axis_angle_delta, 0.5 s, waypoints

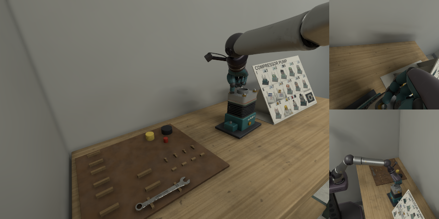R 641 -350 174, 1 0 -100, 55 -83 1, 2, tips 13 34 107, 18 57 108, 7 45 63, -10 43 56, -22 42 51. Base. Camera 178 225 417, 82 -41 -40, -48 -87 -9

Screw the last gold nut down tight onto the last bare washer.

position: -0.1 0.1 -0.2; rotation: 0.01 0.02 -1.00 17.3; gripper: 0.0; thumb: 0.9 2.6 -1.9; index: 0.6 -2.2 -1.8; middle: 0.0 0.0 0.0; ring: -0.1 0.0 0.0; little: 0.0 0.0 0.0
base: 0.0 0.0 0.0
